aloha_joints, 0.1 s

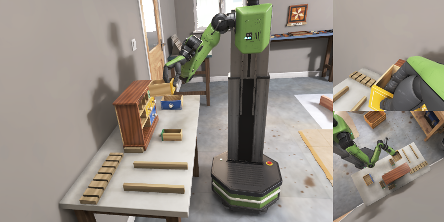R joints 18 36 131 -110 81, 502 -366 337, 48 2 -88, 30 -94 15, 1, tips 17 38 124, 20 56 126, 3 53 125, -13 50 121. Torso joints 777. Base. Camera 1457 -80 663, -86 -29 -42, -27 96 -11
[0.312, 0.635, 2.280, -1.923, 1.411, 0.01, 0.017, 0.038, 0.124, 0.020, 0.056, 0.126, 0.003, 0.053, 0.125, -0.013, 0.050, 0.121, 0.777, 0.000, 0.000, 0.000]

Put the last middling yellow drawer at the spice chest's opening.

[0.340, 0.632, 2.288, -1.953, 1.393, 0.00, 0.019, 0.070, 0.108, 0.020, 0.035, 0.115, 0.005, 0.044, 0.121, -0.012, 0.046, 0.119, 0.760, 0.000, 0.000, 0.001]
